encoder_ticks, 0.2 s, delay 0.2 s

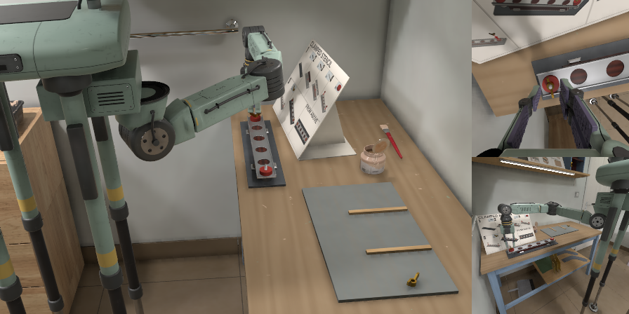R joints -21 97 -91 70 97 -92 -70, 576 519 87, 0 0 -100, -32 -95 0, 34. Torso joints 614. Base. Camera 307 -1112 809, 10 87 -49, 99 -14 -4
1813,3156,1014,2847,3154,1005,1248,34,614,0,0,2048

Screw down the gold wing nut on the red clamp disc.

1814,3133,1008,2854,3135,1018,1197,34,614,0,0,2048
